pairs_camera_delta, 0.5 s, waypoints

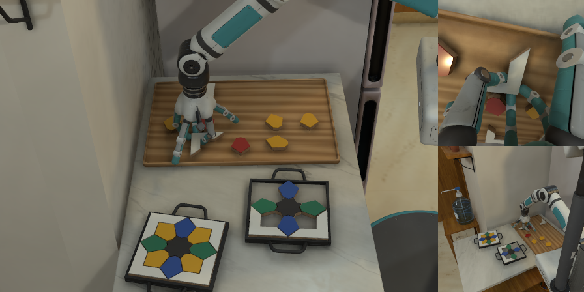R -57 -26 1700, 2 73 69, -71 -48 52, 28, tips 0 -22 146, 108 -35 133, 13 18 146, -13 18 147, -108 -35 133. Base. Camera 1138, -4 -74 -67

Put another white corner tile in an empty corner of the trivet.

position x=+19 y=-17 z=-35 rotation rx=+0.4 ry=+6.3 rz=+5.6 grip=-15 thumb thumb_x=+0 thumb_y=+5 thumb_z=-2 index index_x=-7 index_y=+2 index_z=+5 middle middle_x=-3 middle_y=-4 middle_z=-2 ring ring_x=+3 ring_y=-4 ring_z=-2 little little_x=+7 little_y=+2 little_z=+6 | base forward=+0 left=+0 turn_left=+0.0
